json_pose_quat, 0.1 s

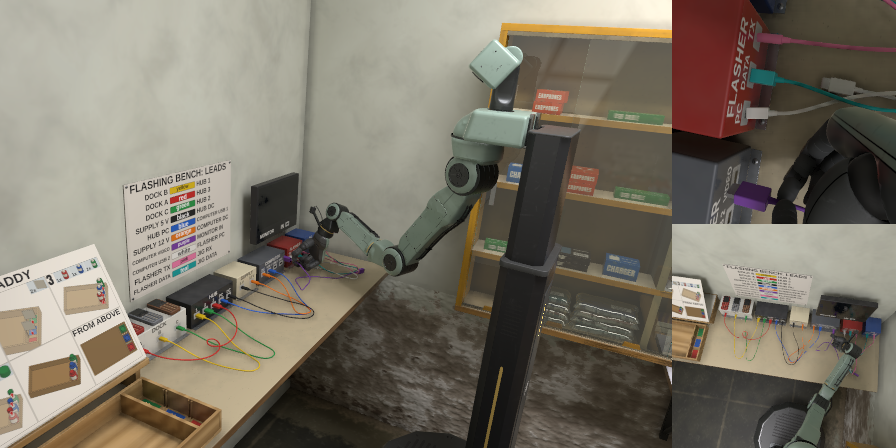R 731 -81 58, 46 76 -47, 1 -53 -85, 0, tips 22 47 129, 25 64 131, 8 52 86, -14 49 77. Base. Camera -286 1391 817, 47 -83 -31, -85 -51 7
{"arm": {"position": [0.731, -0.081, 0.058], "rotation": [0.472, -0.849, 0.108, -0.209], "gripper": 0.000, "thumb": [0.022, 0.047, 0.129], "index": [0.025, 0.064, 0.131], "middle": [0.008, 0.052, 0.086], "ring": [-0.014, 0.049, 0.077]}, "base": [0.000, 0.000, 0.000]}

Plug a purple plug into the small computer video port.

{"arm": {"position": [0.731, -0.082, 0.059], "rotation": [0.500, -0.835, 0.120, -0.198], "gripper": 0.001, "thumb": [0.022, 0.049, 0.128], "index": [0.025, 0.062, 0.130], "middle": [0.008, 0.053, 0.086]}}
